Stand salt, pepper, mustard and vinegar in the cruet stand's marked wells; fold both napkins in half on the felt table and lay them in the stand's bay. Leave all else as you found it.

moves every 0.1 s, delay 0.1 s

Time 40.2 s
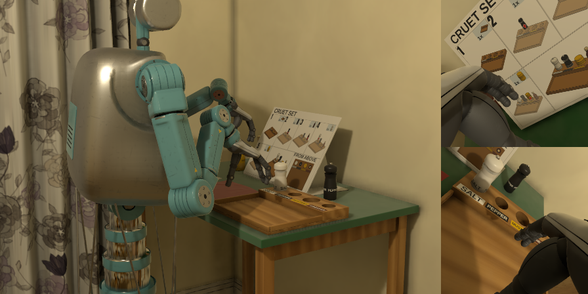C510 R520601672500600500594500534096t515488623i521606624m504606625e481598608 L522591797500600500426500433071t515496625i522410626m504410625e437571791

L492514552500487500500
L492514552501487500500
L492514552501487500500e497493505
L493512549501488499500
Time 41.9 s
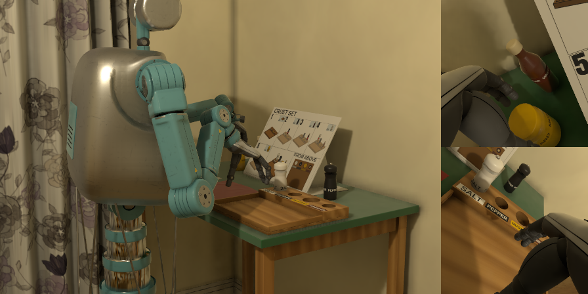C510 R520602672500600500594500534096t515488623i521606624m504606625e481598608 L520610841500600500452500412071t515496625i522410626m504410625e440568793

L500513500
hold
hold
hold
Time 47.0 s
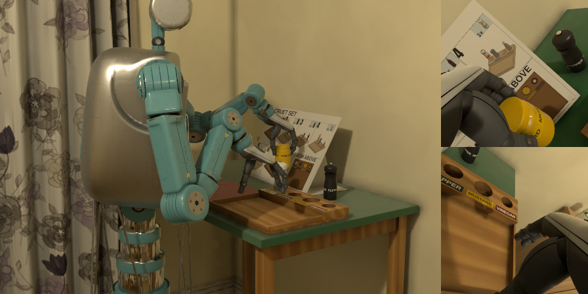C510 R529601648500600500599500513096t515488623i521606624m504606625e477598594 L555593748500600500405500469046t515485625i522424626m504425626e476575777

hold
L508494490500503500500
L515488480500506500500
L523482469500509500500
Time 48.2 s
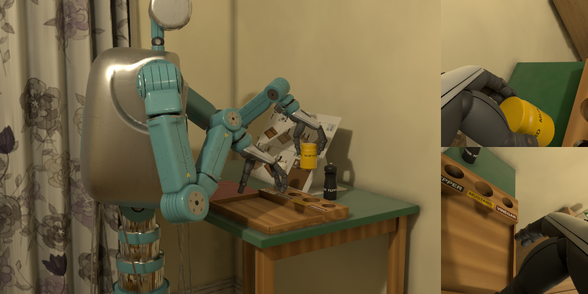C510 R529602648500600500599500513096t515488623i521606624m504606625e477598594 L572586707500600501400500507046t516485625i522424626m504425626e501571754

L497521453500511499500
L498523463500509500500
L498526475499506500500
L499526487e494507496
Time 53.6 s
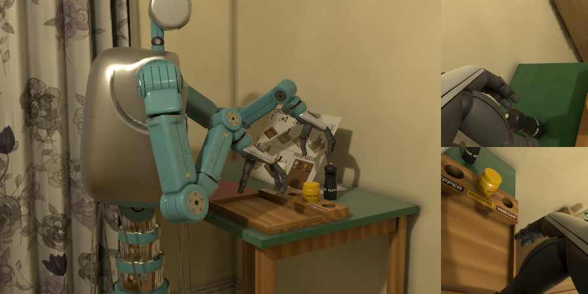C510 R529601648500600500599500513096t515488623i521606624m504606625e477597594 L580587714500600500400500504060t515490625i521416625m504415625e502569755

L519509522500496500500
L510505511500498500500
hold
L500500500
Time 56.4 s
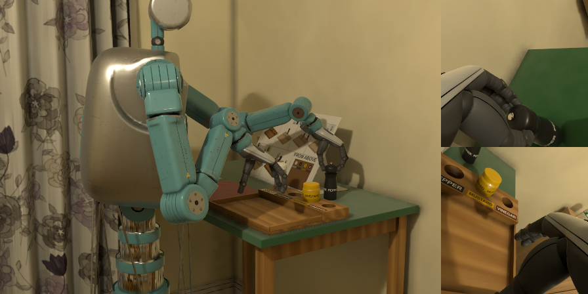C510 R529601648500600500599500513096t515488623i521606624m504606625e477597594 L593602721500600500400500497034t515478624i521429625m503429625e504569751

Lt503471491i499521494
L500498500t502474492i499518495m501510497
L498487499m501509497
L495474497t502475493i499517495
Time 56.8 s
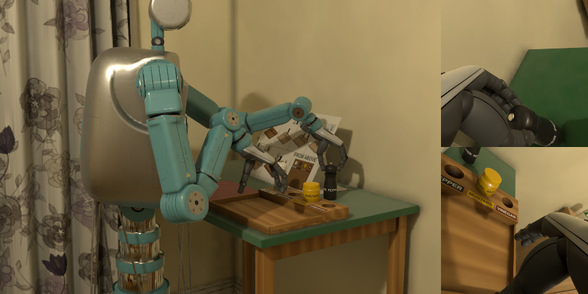C510 R529602648500600500599500513096t515488623i521606624m504606625e477597594 L593602721499600500400499497034t515479624i521429625m504429625e504569751

L485465492500503500500
L473464486500506500500t502476494i499517496
L464471481500509500500i499516496e493502513
L458479478500510500500
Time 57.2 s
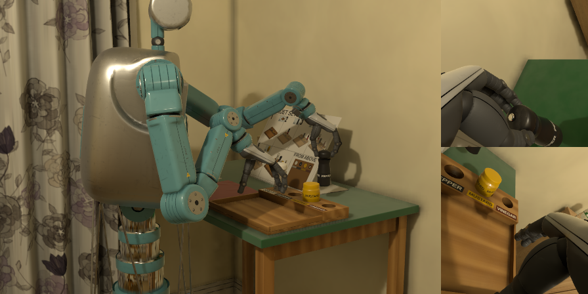C510 R529602648500600500599500513096t515488623i521606624m504606625e477597594 L585588717500600500400500503035t515479624i521430625m504429625e504568753

L455487476500510501500m501508498
L456493474500510501500
L462503477500509501500
L471513482500508501500
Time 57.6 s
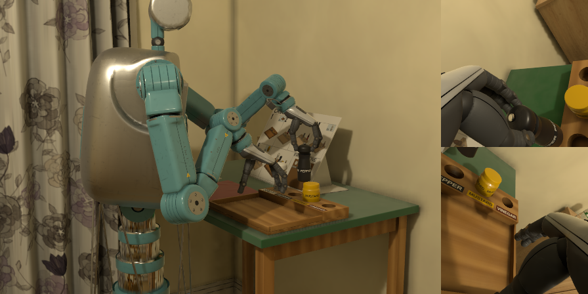C510 R529601648500600500599500513096t515488623i521606624m504606625e477598594 L566583707501600501402501517035t515479624i521430625m504429625e500571757

L484520490
L493521496
L498514499
hold
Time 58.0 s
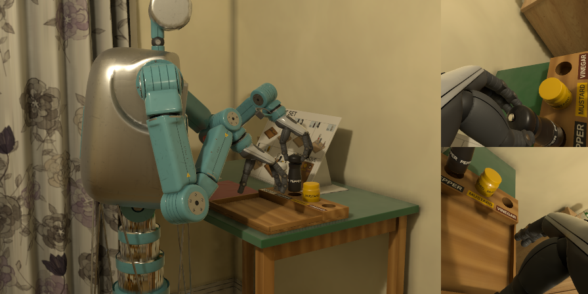C510 R529602648500600500599500513096t515488623i521606624m504606625e477598594 L560591704500600501403500522035t515479624i521430625m504429625e494576758

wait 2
L500501500
L500503500
L500505500
L500505500
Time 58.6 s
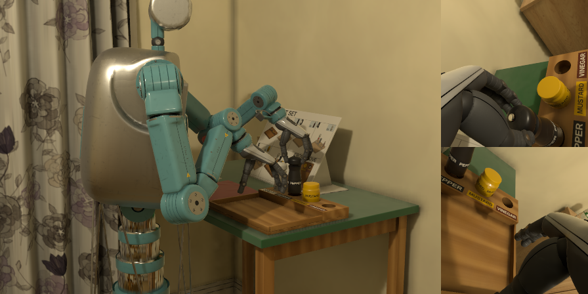C510 R529601648500600500599500513096t515488623i521606624m504606625e477598594 L560592704500600500403500522035t515479624i521430625m504429625e494577758

L501505500
L501506500
L500506500
L500505500
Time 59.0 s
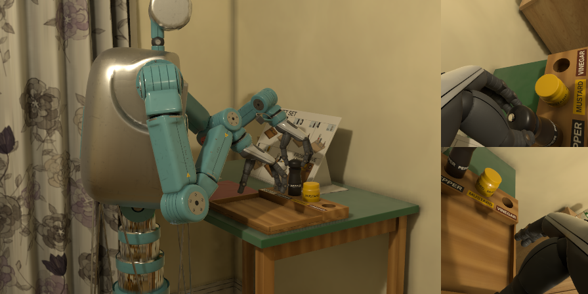C510 R529602648500600500599500513096t515488623i521606624m504606625e477598594 L560594704500600500403500522035t515479624i521430625m504429625e493578758

L500505500
L500506500
L500506500
L500505500
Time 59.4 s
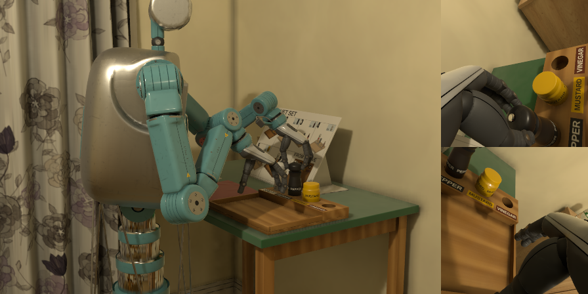C510 R529602648500600500599500513096t515488623i521606624m504606625e477598594 L560597704500600500403500522035t515479624i521430625m504429625e491578758

L500505500
L500505500
L500505500
hold
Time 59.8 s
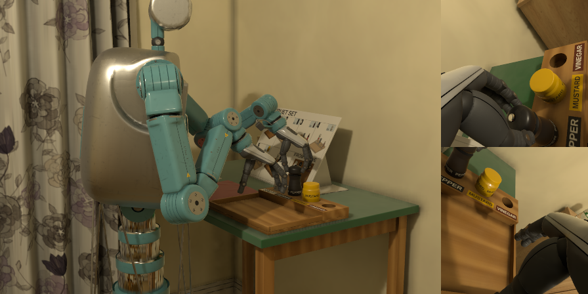C510 R529601648500600500599500513096t515488623i521606624m504606625e477598594 L560599704500600500403500522035t515479624i521430625m504429625e490579758

hold
Lt501484497i500510498m500506498
Lt500496500i500502500m500501500
Lt500501500i500499500m500499500
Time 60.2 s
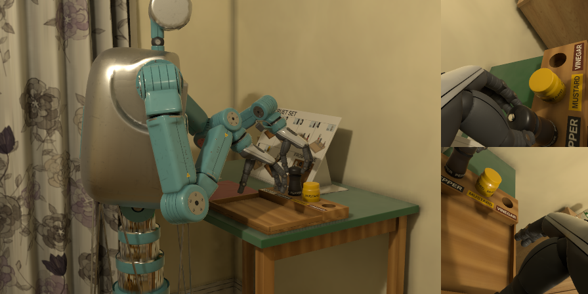C510 R529601648500600500599500513096t515488623i521606624m504606625e477598594 L560599703500600500403500522036t515480624i521429625m504429625e490579758

Lt500501500i499499500m500498500
Lt500501500i500498500m500498500
Lt500502500i500498500m500497500
Lt500506500i500493500m500493500
Lt500511500i500488500m500489500
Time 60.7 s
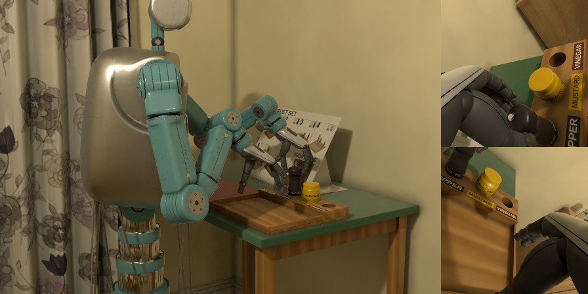C510 R529602648500600500599500513096t515488623i521606624m504606625e477598594 L560600704500600500403500522042t515483625i521426626m504426626e490579758

Lt500508500i500491500
Lt500504500
hold
Lt501499500
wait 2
L500486500m500501500
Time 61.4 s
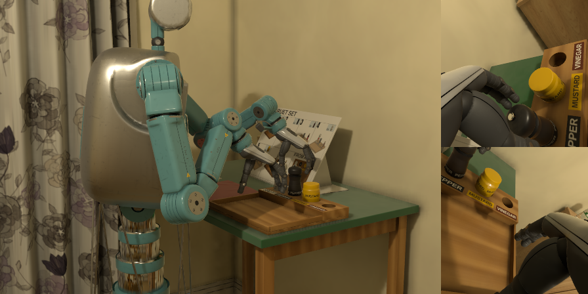C510 R529601648500600500599500513096t515488623i521606624m504606625e477598594 L560600704500600500403500522060t515491625i521416626m504416626e490579758

L500472502t500496500i500503500m500502500
L497462509500498500500t500499500i500501500m500501500
L493462519500496501500t500496500i500503500m500502500
L488469533500493500500t500501500i500499500m500500499
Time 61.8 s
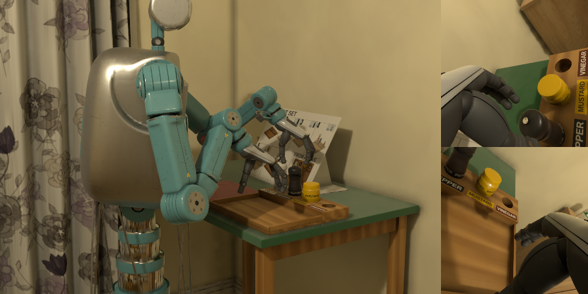C510 R529602648500600500599500513096t515488623i521606624m504606625e477598594 L560590705500600500402500521057t515489625i521418626m504417626e494576758

L485478545500490500500
L482483551500488501500m500499500e481491532
L482483552500488501500
L483483551500488500500
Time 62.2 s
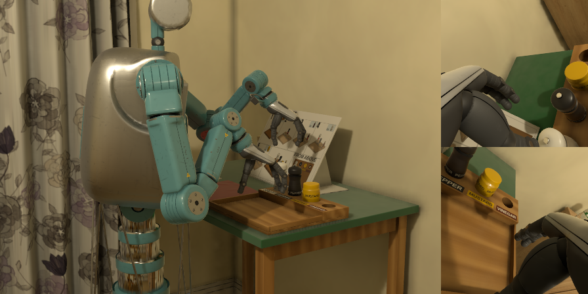C510 R529601648500600500599500513096t515488623i521606624m504606625e477598594 L554579723500600500400500508057t515489625i521417626m504417625e490572769

L483484551500488500500e476481536
L482484551501488501500e472471542
L482483551501489501500e468468539
L483482551500489500500e466473530
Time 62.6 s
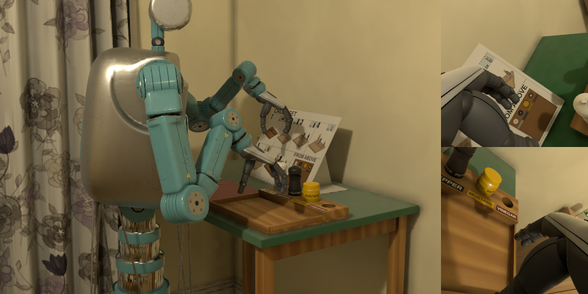C510 R529602648500600500599500513096t515488623i521606624m504606625e477598594 L547572745500600500400500490058t515490625i521417626m504417625e479564784

L483483551500488500500
L482484551500488500500
L482484551500488501500
L483483551500488500500
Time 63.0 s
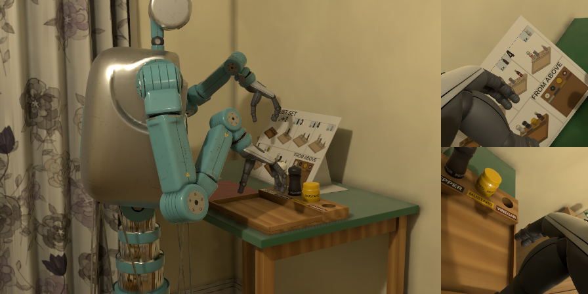C510 R529602648500600500599500513096t515488623i521606624m504606625e477597594 L539565767500600500404500473058t515490625i521417626m504417625e464554796

L483483551501488500500
L483485552501488500500e475488506
L484487552500487500500e482497502
L486493553500485501500
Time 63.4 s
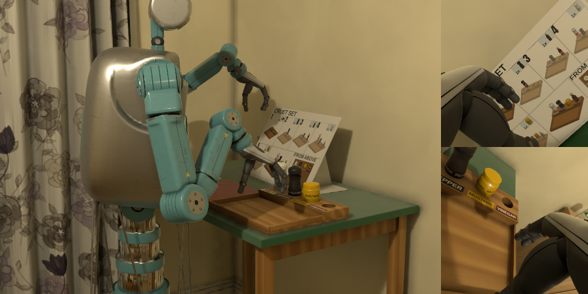C510 R529602648500600500599500513096t515488623i521606624m504606625e477597594 L532558789500600500410500457058t515490625i521417626m504417625e451546800

L490499554501484501500
L494508554501486500500
L498516553501489500500
L503525550501491500500
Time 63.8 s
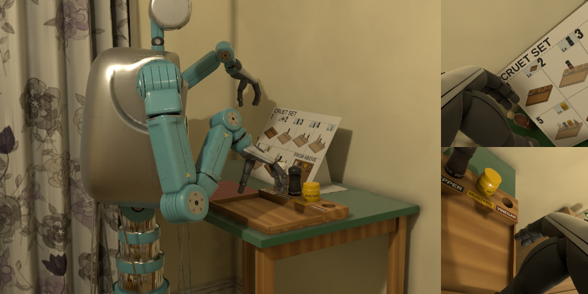C510 R529601648500600500599500513096t515488623i521606624m504606625e477597594 L528557811500600499421499439058t515490625i521417626m504417625e447547800

L508532547501492500500e505510497
L511538542501492500500e510512496
L514541538501492500500
L515540534501492500500
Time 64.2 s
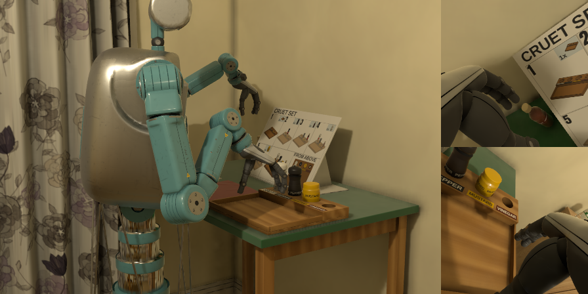C510 R529602648500600500599500513096t515488623i521606624m504606625e477598594 L530569832499600499429499429058t515490625i521417626m504417625e449551799

L514538530501493500500
L511529523501495500500
L508520515501496499500
L505510507
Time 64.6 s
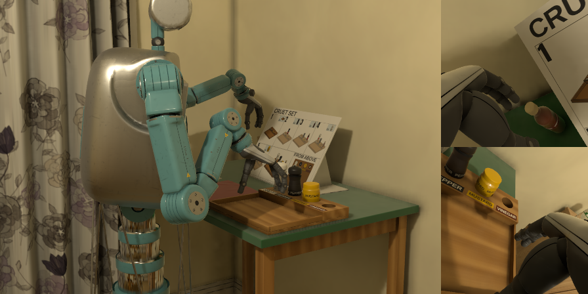C510 R529601648500600500599500513096t515488623i521606624m504606625e477598594 L535584844499600499437499423058t515490625i521417626m504417625e456554797

hold
L501501500
hold
L502501501
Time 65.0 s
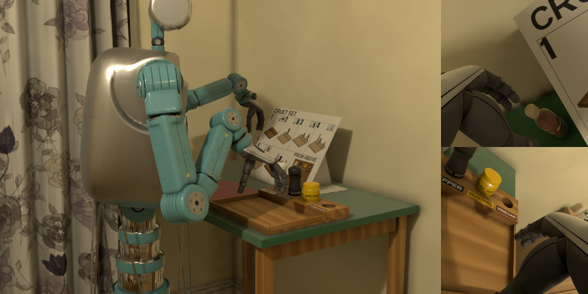C510 R529601648500600500599500513096t515488623i521606624m504606625e477598594 L537587846500600500438500421058t515490625i521417626m504417625e458555797

L509506505
L517511509
L516518508
L509522505
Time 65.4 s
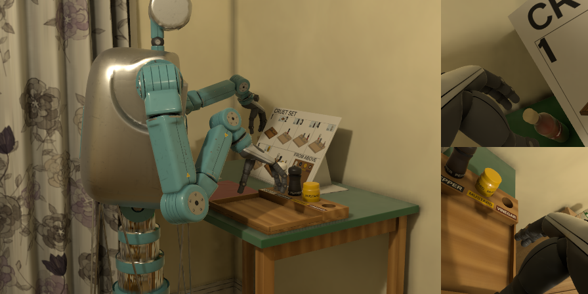C510 R529601648500600500599500513096t515488623i521606624m504606625e477598594 L540589848500600500438500421058t515490625i521417626m504417625e463555796

L503525502
L501525500
L500526500
L500525500
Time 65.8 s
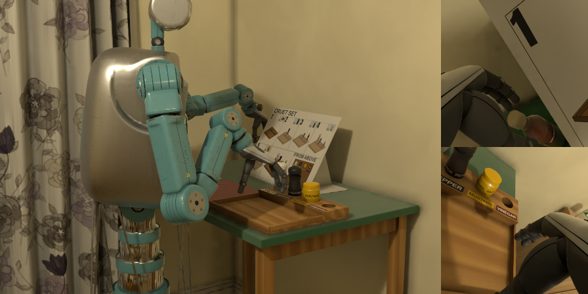C510 R529601648500600500599500513096t515488623i521606624m504606625e477598594 L543599850500600500438500421058t515490625i521417626m504417625e466558793

L500523500
L500519500
L500511500
hold
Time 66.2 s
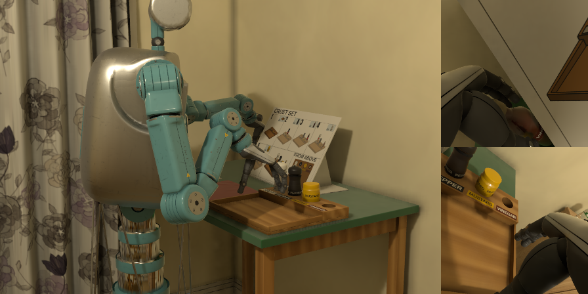C510 R529601648500600500599500513096t515488623i521606624m504606625e477598594 L543609850500600500438500421058t515490625i521417626m504417625e467561791

hold
hold
L500488500
L500475500
L500462500
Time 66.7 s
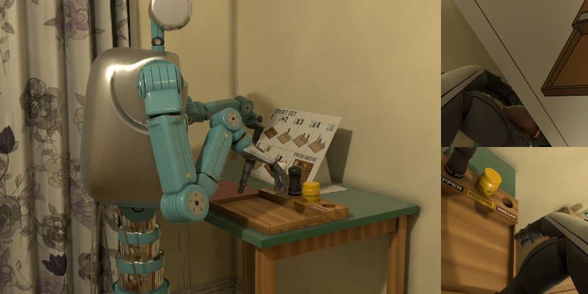C510 R529602648500600500599500513096t515488623i521606624m504606625e477598594 L543608850500600500438500421058t515490625i521417626m504417625e466561791

L500457501
L499458509
L499467517
L498487521
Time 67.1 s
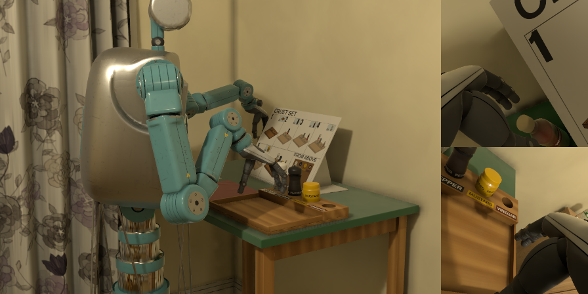C510 R529601648500600500599500513096t515488623i521606624m504606625e477598594 L543591851500600500438500421058t515490625i521417626m504417625e466555794

L498507519
L499519512
L500523505
L500525501
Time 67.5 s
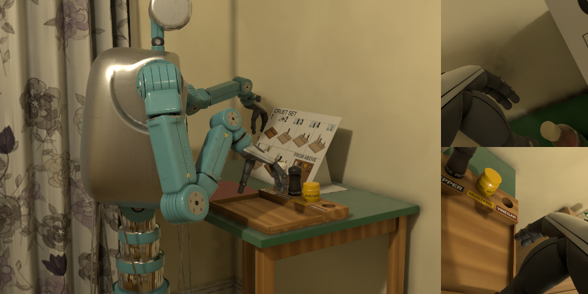C510 R529602648500600500599500513096t515488623i521606624m504606625e477598594 L542591858500600499438499422058t515490625i521417626m504417625e471552794

L500526500
L500525500
L500524500
L500522499
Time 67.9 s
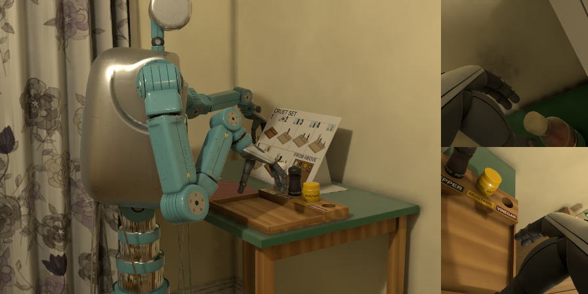C510 R529602648500600500599500513096t515488623i521606624m504606625e477598594 L542602859500600500438500422058t515490625i521417626m504417625e472555793

L500518500
L500510500
hold
hold
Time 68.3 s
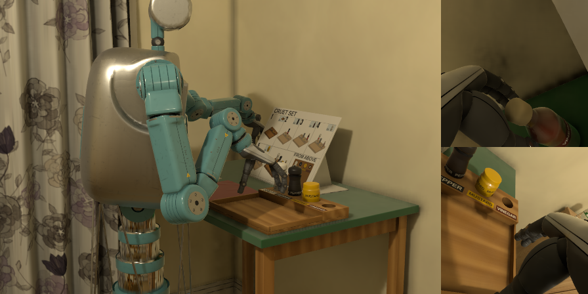C510 R529601648500600500599500513096t515488623i521606624m504606625e477598594 L542609859500600500438500421058t515490625i521417626m504417625e474557791

hold
L500489500t500500499
L500476500
L500463500
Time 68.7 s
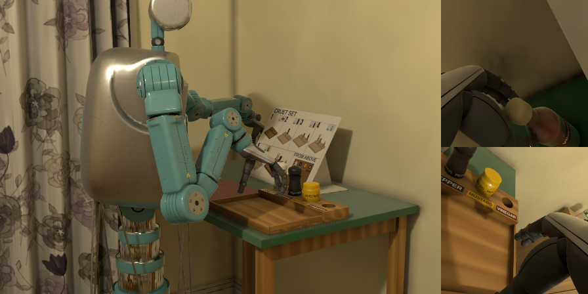C510 R529602648500600500599500513096t515488623i521606624m504606625e477598594 L542608859500600500438500422058t515490625i521417626m504417625e473557792

L500456499
L501458490
L502468481t500500501
L502489478
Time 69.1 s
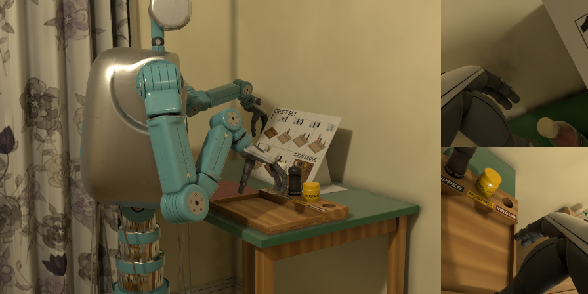C510 R529601648500600500599500513096t515488623i521606624m504606625e477598594 L542591857500600500438500421058t515490624i521417626m504417625e470553794

L502507480
L502519488
L501524496
L500525500
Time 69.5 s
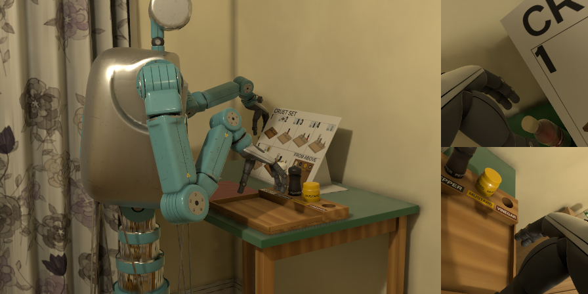C510 R529602648500600500599500513096t515488623i521606624m504606625e477598594 L543591849500600500438500421058t515490625i521417626m504417625e466556794

L500525500e498506497
L500525500
L500525500
L500522500
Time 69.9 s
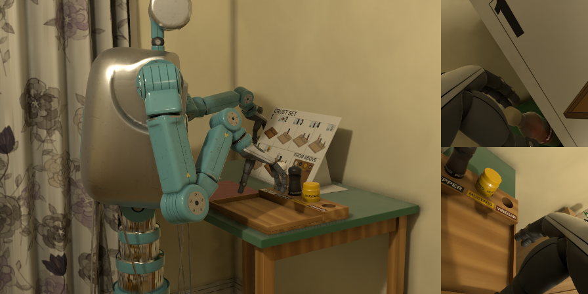C510 R529601648500600500599500513096t515488623i521606624m504606625e477598594 L543602849500600500438500421058t515490625i521417626m504417625e466559793

L500518500
L500510500
hold
hold
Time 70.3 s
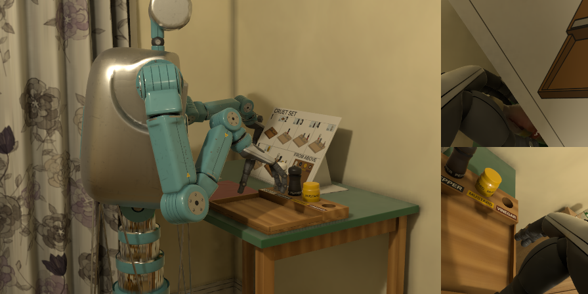C510 R529602648500600500599500513096t515488623i521606624m504606625e477598594 L543610849500600500438500421058t515490625i521417626m504417625e467562791

Lt500499500i500502500m500503500
Lt500493500i500508500m500508500
Lt500489500i500512500m500512500
Lt500489500i500512500m500512500
Lt500490500i500506500m500505500
